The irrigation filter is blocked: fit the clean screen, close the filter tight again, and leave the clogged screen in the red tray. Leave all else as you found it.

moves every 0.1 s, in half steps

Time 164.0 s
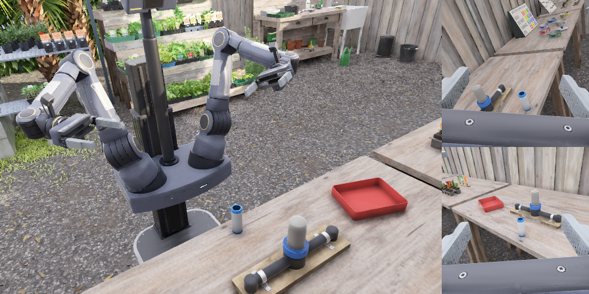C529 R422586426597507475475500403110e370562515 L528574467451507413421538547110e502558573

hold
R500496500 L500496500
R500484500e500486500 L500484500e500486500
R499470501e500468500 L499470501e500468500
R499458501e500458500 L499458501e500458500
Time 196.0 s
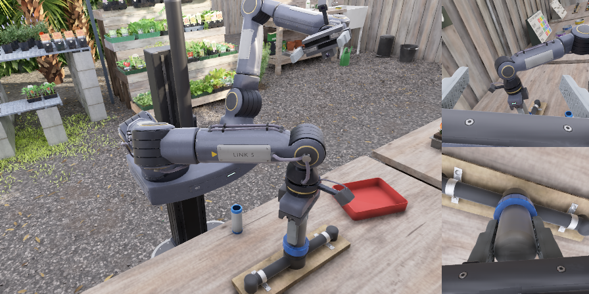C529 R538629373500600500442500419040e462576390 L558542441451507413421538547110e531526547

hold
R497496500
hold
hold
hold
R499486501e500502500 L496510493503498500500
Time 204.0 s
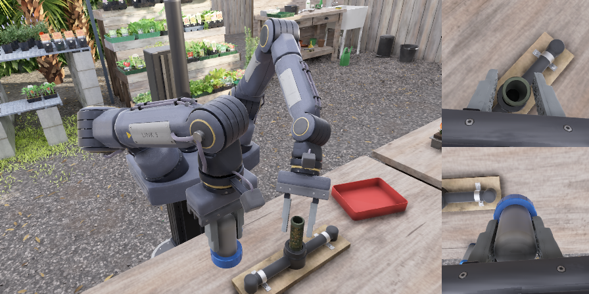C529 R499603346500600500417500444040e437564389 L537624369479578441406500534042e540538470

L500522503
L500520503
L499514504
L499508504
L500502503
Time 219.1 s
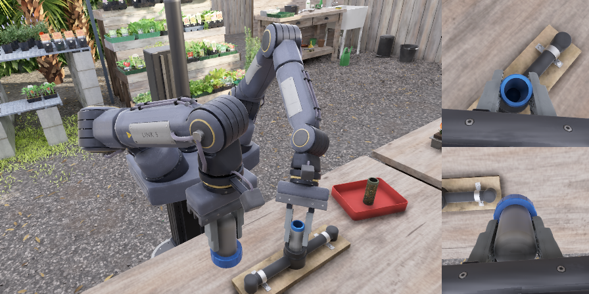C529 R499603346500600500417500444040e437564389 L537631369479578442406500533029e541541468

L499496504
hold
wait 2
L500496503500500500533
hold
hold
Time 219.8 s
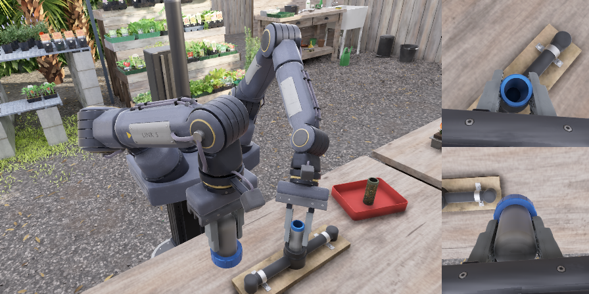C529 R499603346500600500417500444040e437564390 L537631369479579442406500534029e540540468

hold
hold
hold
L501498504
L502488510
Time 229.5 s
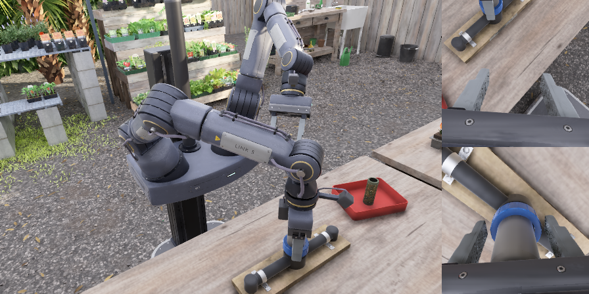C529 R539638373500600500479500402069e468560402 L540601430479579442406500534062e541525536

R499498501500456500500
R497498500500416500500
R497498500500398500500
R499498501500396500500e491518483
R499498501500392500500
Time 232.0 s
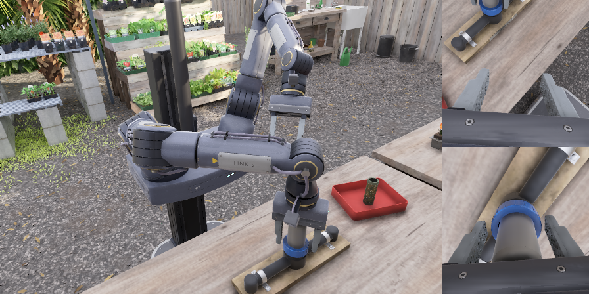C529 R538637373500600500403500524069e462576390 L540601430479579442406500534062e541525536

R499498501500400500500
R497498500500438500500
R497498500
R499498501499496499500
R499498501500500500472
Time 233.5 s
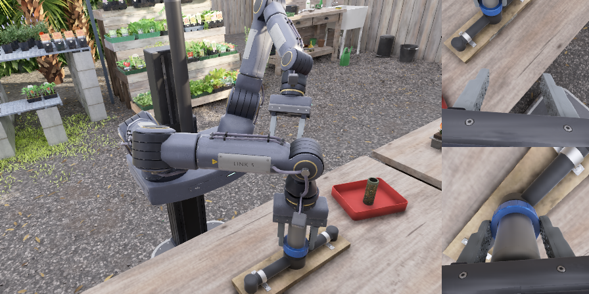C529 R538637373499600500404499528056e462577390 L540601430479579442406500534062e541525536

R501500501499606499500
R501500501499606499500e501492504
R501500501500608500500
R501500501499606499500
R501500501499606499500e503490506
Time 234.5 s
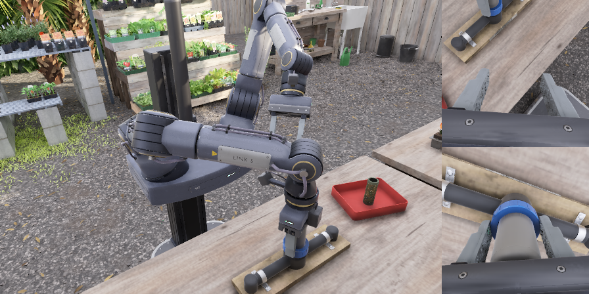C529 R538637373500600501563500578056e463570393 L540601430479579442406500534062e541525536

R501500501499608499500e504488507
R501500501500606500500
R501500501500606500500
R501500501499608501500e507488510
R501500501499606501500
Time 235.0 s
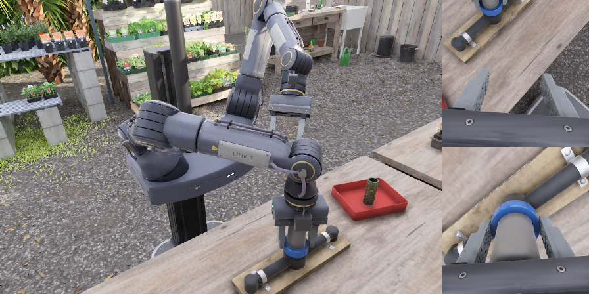C529 R538637373500600501600500499056e464566396 L540601430479579442406500534062e541525535

R501500501499608501500
R501500501500606500500
R501500501500606500500e509492511
R501500501499608501500
R501500501500608500500
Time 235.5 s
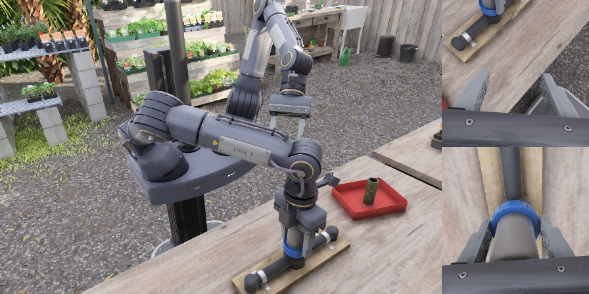C529 R538638373500600500545500411056e466562399 L540601430479579442406500534062e541525536

R501500501500606500500e510490510
R501500501500600500500
R501500501500562500500
R500500503500522500500
R500500503500504500500
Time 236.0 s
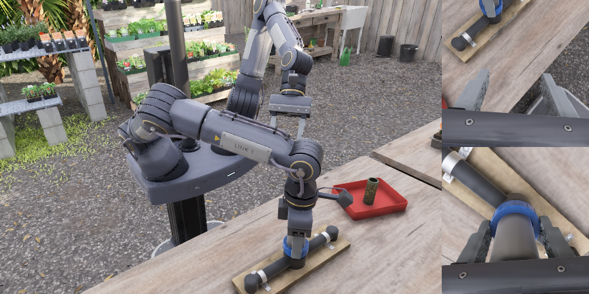C529 R538638373500600500480500402056e467560401 L540601430479579442406500534062e541525535

hold
R500500503500500500513
hold
hold
hold
hold
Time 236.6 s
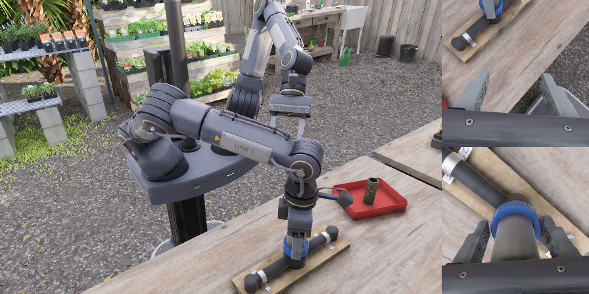C529 R538638373500600500479500402070e468560402 L540601430479579442406500534062e541525535

hold
R497498500500492500500
R497498500500456500500
R499498501500416500500
R499498501500396500500e491518483
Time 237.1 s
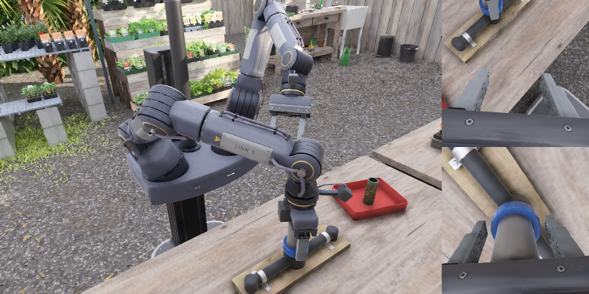C529 R538638373500600500501500400069e467561401 L540601430479579442406500534062e541525536

R499498501500394500500
R497498500500394500500
R499498501500394500500
R499498501500394500500e494520486
R499498501500392500500
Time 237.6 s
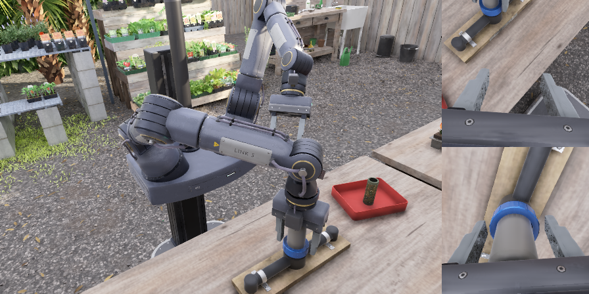C529 R539638373500600500584500446069e465565397 L540601430479579442406500534062e541525536

R497498500500392500500
R499498501500394500500
R499498501500394500500e497518489
R499498501500394500500
R497500500500394500500
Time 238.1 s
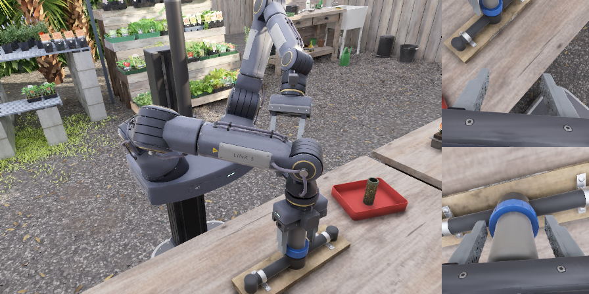C529 R539637373500600500587500549069e463569394 L540601430479579442406500534062e541525536

R497498500500392500500e498518490
R499498501500392500500
R499498501500394500500
R497498503500394500500e500516492
R499498501500392500500
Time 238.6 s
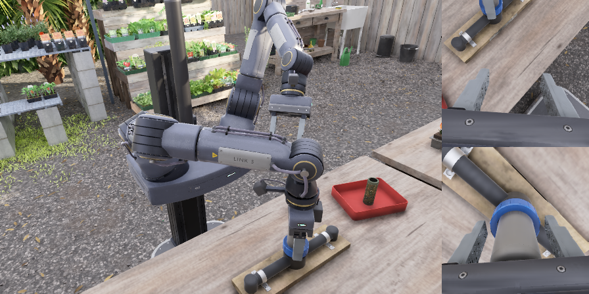C529 R538637373500600501506499600069e463572392 L540601430479579442406500534062e541525536

R499498501500392500500
R499498501499394499500e499514493
R499500501499394499500
R499500501500392500500
R499498501500392500500e501514496
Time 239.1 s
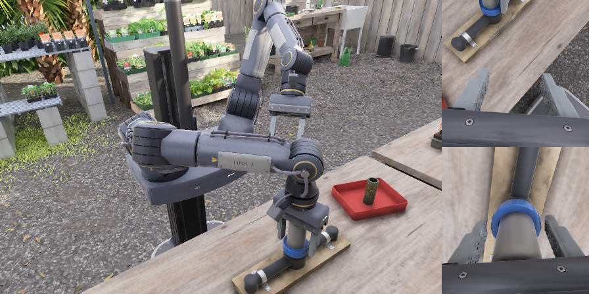C529 R538637373500600500419500559069e462576391 L540601430479579442406500534062e541525536

R499496501500394500500
R499498501499394499500
R499498501499402499500e500512494
R497498500500438500500
R499498501500478500500
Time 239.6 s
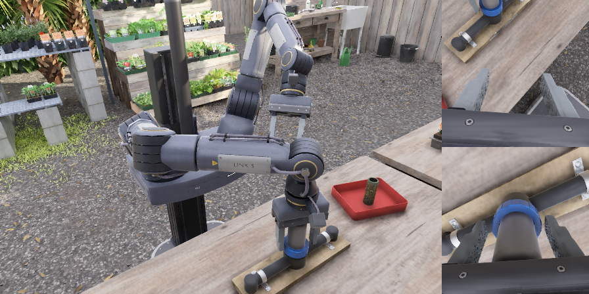C529 R538637373500600500403500477069e462578389 L540601430479579442406500534062e541525536

R499498501
R499498501500500500472
hold
hold
hold
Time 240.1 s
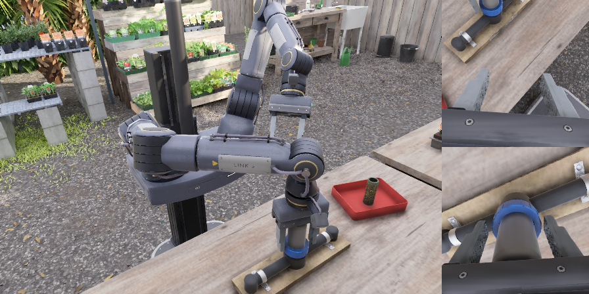C529 R538637373500600500403500476060e462578389 L540601430479579442406500534062e541525536

hold
hold
hold
hold
R500498503499546499500
R500500503499590499500e501494501
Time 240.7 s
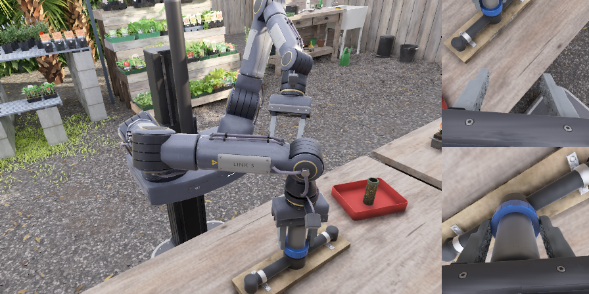C529 R538637373500600500400500498057e462578390 L540601430479579442406500534062e541525536

R500500503500606500500
R500500503501610499500
R500500503500610500500e503490506
R501500501500608500500
R501500501500608500500
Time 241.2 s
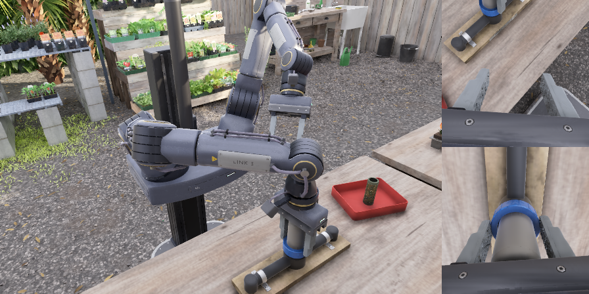C529 R538637373499600500438500578057e462575391 L540601430479579442406500534062e541525536

R501500501500606500500e503492506
R501500501500610500500
R501500501499610499500
R501500501499610499500e503490506
R501500501499608499500
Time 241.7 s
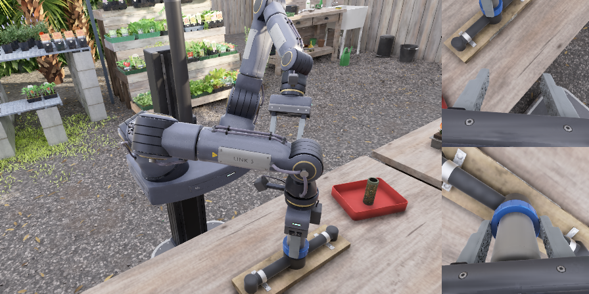C529 R538637373499600500532500595057e463571393 L540601430479579442406500534062e541525535

R501500501499610499500
R501500501499610499500
R501500501499608499500e504490507
R501500501500610500500
R501500501500610500500
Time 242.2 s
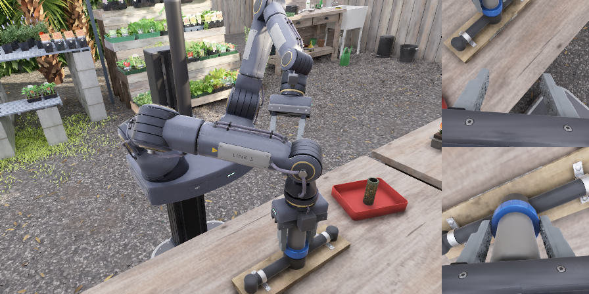C529 R538638373500600501599500514057e464568395 L540601430479579442406500534062e541525536

R501500501499610501500e507488510
R501500501499610501500
R501500501500608500500
R500500500500610500500
R500500500499604501500e509492511
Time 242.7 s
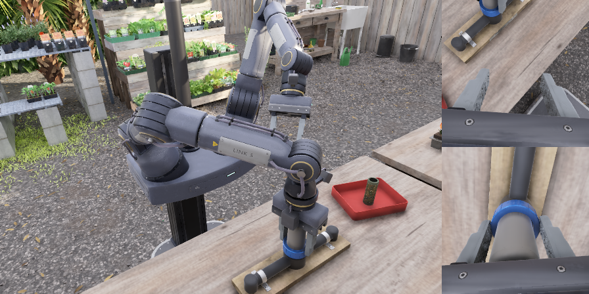C529 R538638373500600500564500423057e465563398 L540601430479579442406500534062e541525535

R500500500499588501500
R500500500500570500500
R501500501500550500500
R500500503500534500500
R500500503501524499500
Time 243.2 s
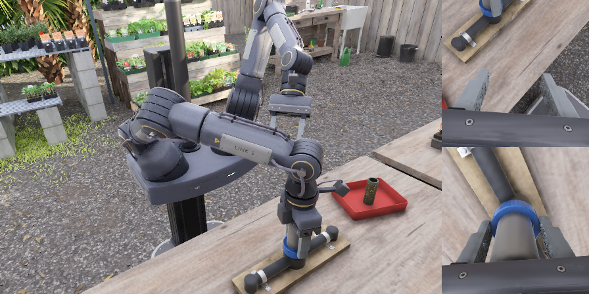C529 R538638373500600500518500402057e467562400 L540601430479579442406500534062e541525536

R499500501501518499500
R499500501500512500500
hold
hold
R499500501500504500522
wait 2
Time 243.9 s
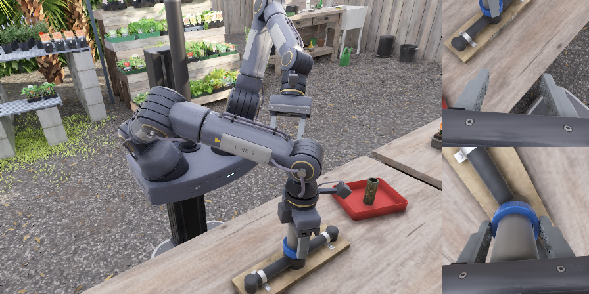C529 R539638373500600500513500401056e467561400 L540601430479579442406500534062e541525536

hold
hold
hold
R497494500
R497484500
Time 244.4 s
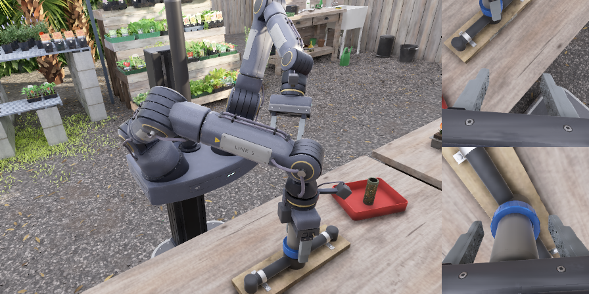C529 R538637373500600500511500401078e467561400 L540601430479579442406500534062e541525536

R499468501
R499442501
R499418501499500499500e494480511
R500404500494500494500e485470516
R500404500491500489500e475462517
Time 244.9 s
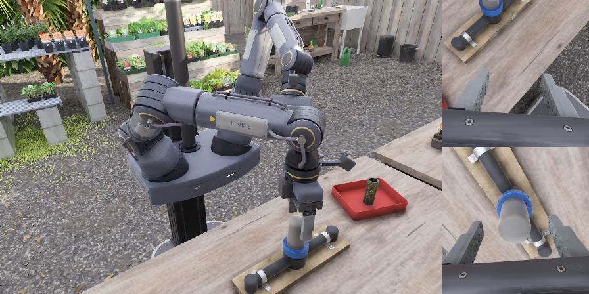C529 R539618373503600497511497401078e465556403 L540601430479579442406500534062e541525536

R494420503487500485500
R486440506484500482500
R469460514483500480500
R452470523481500479500
R434474533480500475500
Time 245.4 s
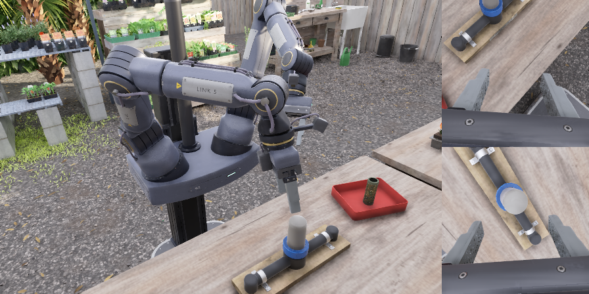C529 R531605377521596482509479403078e448541410 L540601430479579442406500534062e541525536

R427476540479498473500
R428478539480498475500
R437482536483500478500
R455488526487500485500
R472492517491500492500
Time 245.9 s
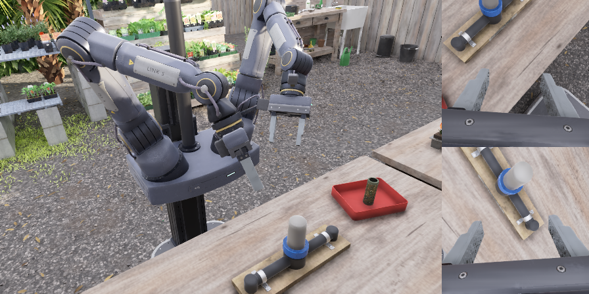C529 R516601385539586466504462408078e422528427 L540601430479579442406500534062e541525535

R486496509
R492498506499500499500
hold
hold
hold
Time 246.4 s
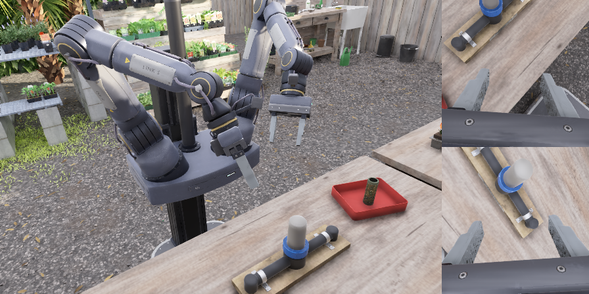C529 R514600386540585465503461408078e420527430 L540601430479579442406500534062e541525535

hold
hold
hold
hold
hold
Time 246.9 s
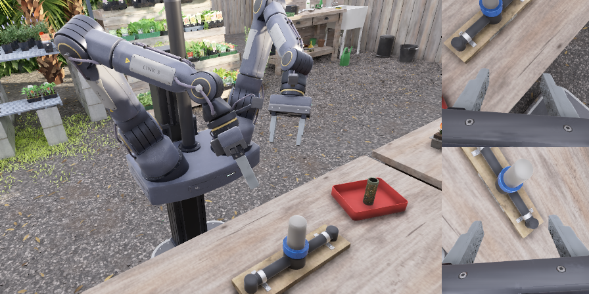C529 R514600386540585465503461408078e420527430 L540601430479579442406500534062e541525535

done
